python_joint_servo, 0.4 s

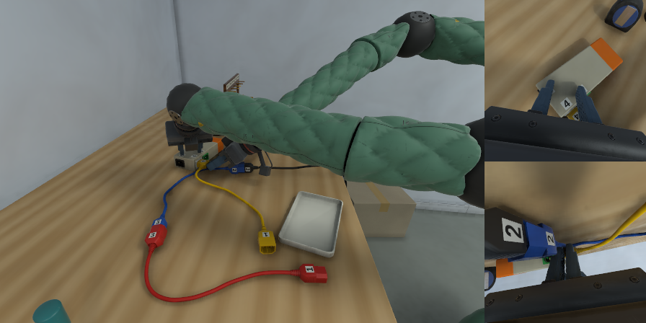R joints 101 5 -124 65 55 -47 -91, 1098 70 22, 79 -2 -62, 4 100 1, 5. L joints 83 8 -68 28 96 -63 -47, 1171 54 53, 34 -54 -77, -85 -52 0, 38. Torso joints 514. Camera 837 643 351, 26 -85 -46, -96 -29 -1
right.servo_j([1.756, 0.095, -2.158, 1.128, 0.968, -0.812, -1.589])
right.gripper.move(0.005)
left.servo_j([1.445, 0.143, -1.192, 0.488, 1.671, -1.106, -0.817])
left.gripper.move(0.038)
torso.move(0.514)

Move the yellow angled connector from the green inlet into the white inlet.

right.servo_j([1.745, 0.086, -2.158, 1.090, 0.971, -0.799, -1.605])
right.gripper.move(0.000)
left.servo_j([1.439, 0.133, -1.202, 0.470, 1.665, -1.116, -0.825])
left.gripper.move(0.039)
torso.move(0.513)
